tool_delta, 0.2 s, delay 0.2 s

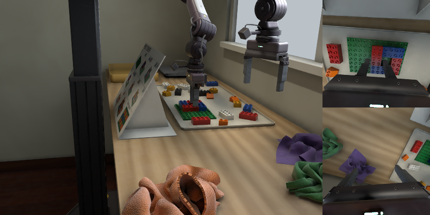R 298 199 908, -1 100 0, -54 0 84, 110. L 133 346 1220, 0 100 0, -14 0 99, 40. Base. Camera 394, 0 29 96, 100 -1 0

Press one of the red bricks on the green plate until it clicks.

R500500500 L514500496500500500500 B500500500
